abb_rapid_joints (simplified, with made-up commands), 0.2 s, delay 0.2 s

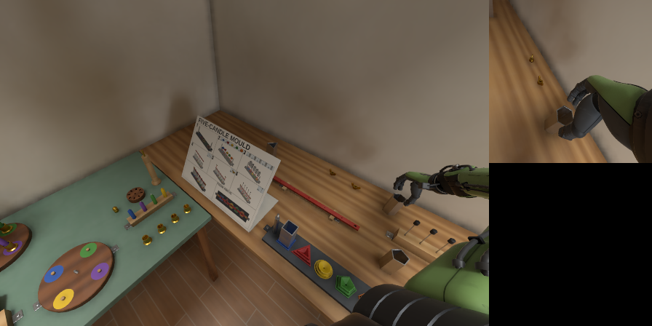R joints -59 95 53 19 121, 329 -741 886, 0 0 -100, 86 -51 0, 57, tips 15 11 125, 24 83 125, 6 83 126, -10 40 66. Torso joints 718. Base. Camera 126 -30 1478, 67 -27 -69, -37 -93 0
MoveAbsJ [-58.7,94.8,53.0,19.3,120.5], v10, fine, tool0;
g_MoveTo 57.1;
Set_thumb [14.8,10.5,124.6];
Set_index [23.8,82.8,125.3];
Set_middle [6.5,82.5,125.7];
Set_ring [-9.8,40.0,65.9];
Set_torso [718.5];
Set_base [0.0,0.0,0.0];

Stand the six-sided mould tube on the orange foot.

MoveAbsJ [-58.7,94.8,52.7,19.5,120.5], v50, fine, tool0;
g_MoveTo 57.5;
Set_thumb [14.9,10.4,124.6];
Set_index [23.8,83.1,125.3];
Set_middle [6.4,82.7,125.8];
Set_ring [-9.8,40.0,65.5];
Set_torso [689.4];
